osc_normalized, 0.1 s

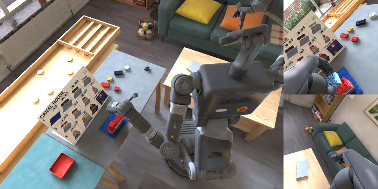R 451 -183 422, 0 0 -100, 100 0 0, 96, tips 15 -12 123, 21 106 124, 4 106 125, -13 107 122, -28 104 102. L 42 578 148, 1 -1 -100, -68 -73 0, 26, tips 15 -27 124, 24 -67 125, 6 -67 125, -10 -42 56, -22 -41 51. Base. Camera -509 416 1207, 53 1 -85, -5 -100 -4

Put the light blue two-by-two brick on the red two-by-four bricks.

[0.000, 0.000, 0.000, 0.000, 0.000, 0.000, -1.00, 0.000, 0.000, 0.000, 0.000, 0.000, 0.000, 0.000, 0.000, 0.000, 0.000, 0.000, 0.000, 0.000, 0.000, 0.000, -0.064, 0.039, -0.002, 0.004, 0.001, 0.046, 0.78, 0.000, 0.000, 0.000, 0.000, 0.000, 0.000, 0.000, 0.000, 0.000, 0.000, 0.000, 0.000, 0.000, 0.000, 0.000, 0.000, 0.000, 0.000]
